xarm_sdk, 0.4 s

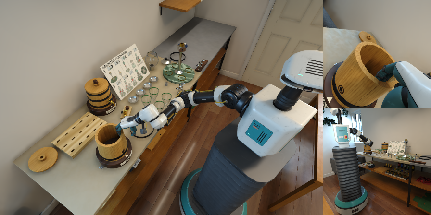R 456 -493 990, 12 -10 -99, 75 -65 15, 54, tips 15 15 124, 23 81 125, 7 86 126, -10 40 66, -21 39 60. Base. Camera 688 73 1857, -44 -51 -74, -78 62 3
arm.set_servo_cartesian([455.7, -493.1, 990.2, 171.2, -0.2, 49.1])
arm.set_gripper_position(477)
arm.move_thumb(14.6, 14.7, 124.1)
arm.move_index(23.4, 81.5, 125.0)
arm.move_middle(6.7, 85.7, 126.0)
arm.move_ring(-9.6, 40.1, 66.1)
arm.move_little(-21.4, 39.2, 59.6)
base.move(0.0, 0.0, 0.0)

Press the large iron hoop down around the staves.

arm.set_servo_cartesian([450.0, -490.3, 990.1, 171.3, -0.1, 48.8])
arm.set_gripper_position(355)
arm.move_index(23.7, 76.0, 125.2)
arm.move_middle(5.0, 65.3, 121.1)
arm.move_ring(-9.7, 40.8, 65.7)
arm.move_little(-21.2, 39.3, 60.1)
